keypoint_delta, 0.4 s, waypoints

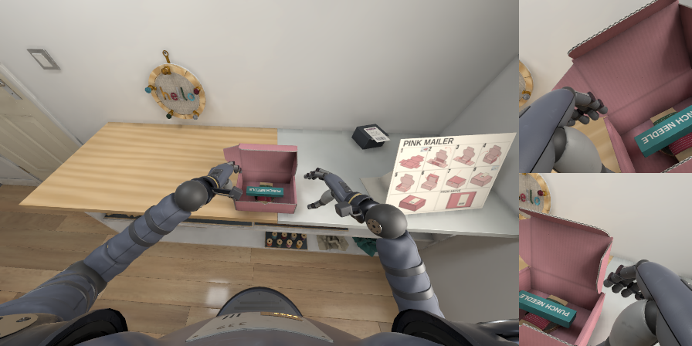R 164 468 317, -50 81 31, 2 -34 94, 84, tips 15 -3 124, 21 96 126, 4 96 125, -12 97 122, -27 95 107. L -84 495 367, 26 93 25, -12 29 -95, 84, tips 15 3 125, 21 -96 126, 4 -96 125, -13 -97 122, -27 -97 106. Base. Head 0 50. Camera 632, 0 77 64, 100 0 0

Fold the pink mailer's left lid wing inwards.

R447496485530515517514500510t500500500i500500500m500500500r500500500l500501500 L410496515555480485551484487t500500500i500500500m500500500r500501500 B500500500 E501500
